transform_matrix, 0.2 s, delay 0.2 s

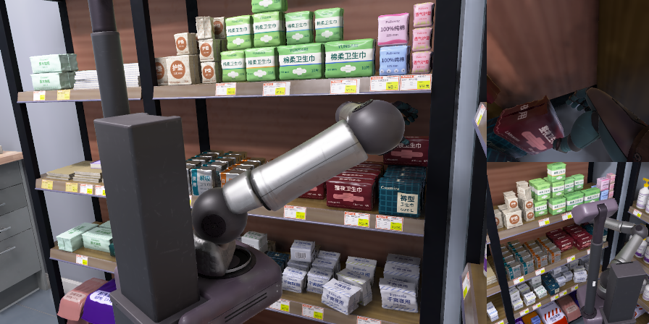R 739 -61 1097, 63 -49 -61, 78 32 54, 75, tips 15 2 125, 21 91 126, 4 92 126, -13 92 122, -27 91 108. Base. Camera -391 -607 1330, 64 73 -25, 74 -67 -7
matrix: 0.071 0.775 0.627 0.739 0.812 0.320 -0.488 -0.061 -0.579 0.544 -0.607 1.097; gripper: 0.075; thumb: 0.015 0.002 0.125; index: 0.021 0.091 0.126; middle: 0.004 0.092 0.126; ring: -0.013 0.092 0.122; little: -0.027 0.091 0.108
base: 0.000 0.000 0.000

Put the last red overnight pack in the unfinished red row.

matrix: -0.021 0.794 0.608 0.739 0.852 0.332 -0.404 -0.062 -0.522 0.510 -0.684 1.073; gripper: 0.071; thumb: 0.015 0.005 0.125; index: 0.021 0.088 0.126; middle: 0.004 0.087 0.126; ring: -0.013 0.087 0.122; little: -0.027 0.088 0.109
